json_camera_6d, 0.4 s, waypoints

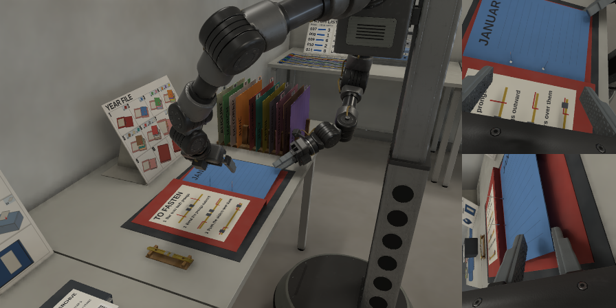R 165 44 1432, -84 54 -2, 24 42 87, 32. L -50 31 1198, 27 36 89, 92 18 -35, 110. Base. Camera 690, 1 -90 -43
{"right": {"position": [0.165, 0.044, 1.432], "rotation": [-0.481, -0.730, 0.485, 0.243, 0.421, 0.874], "gripper": 0.032}, "left": {"position": [-0.050, 0.031, 1.198], "rotation": [0.286, -0.915, 0.286, 0.919, 0.177, -0.354], "gripper": 0.110}, "base": [0.000, 0.000, 0.000]}

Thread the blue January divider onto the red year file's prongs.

{"right": {"position": [0.169, 0.043, 1.443], "rotation": [-0.537, -0.783, 0.313, 0.323, 0.152, 0.934], "gripper": 0.032}, "left": {"position": [-0.050, 0.031, 1.198], "rotation": [0.286, -0.914, 0.286, 0.919, 0.177, -0.354], "gripper": 0.110}, "base": [0.000, 0.000, 0.000]}
